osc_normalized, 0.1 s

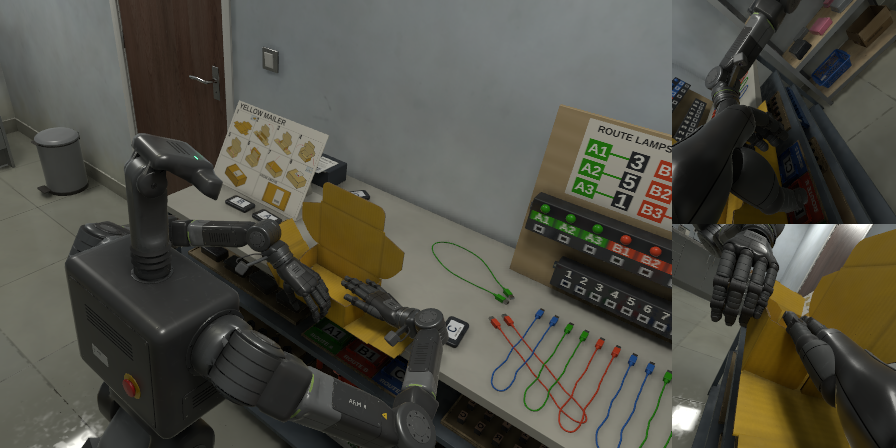R 500 -119 857, -5 58 -82, 21 80 56, 30, tips 56 104 74, 27 144 97, 4 154 102, -17 141 102, -41 124 84. L 404 -21 885, 16 -20 -97, 5 98 -20, 63, tips 15 -8 124, 21 -85 126, 4 -86 126, -13 -86 122, -27 -86 109. Base. Camera -365 -675 1805, 67 51 -54, 64 -77 7

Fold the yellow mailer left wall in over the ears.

[0.000, 0.000, 0.000, 0.000, 0.000, 0.000, 0.39, 0.000, 0.000, 0.000, 0.000, 0.000, 0.000, 0.000, 0.000, 0.000, 0.000, 0.000, 0.000, 0.000, 0.000, 0.000, -0.039, 0.015, 0.016, 0.000, 0.000, 0.000, -0.31, 0.000, 0.000, 0.000, 0.000, 0.001, -0.006, 0.000, 0.000, 0.000, 0.000, 0.000, 0.000, 0.005, 0.013, 0.007, 0.000, 0.000, 0.000]
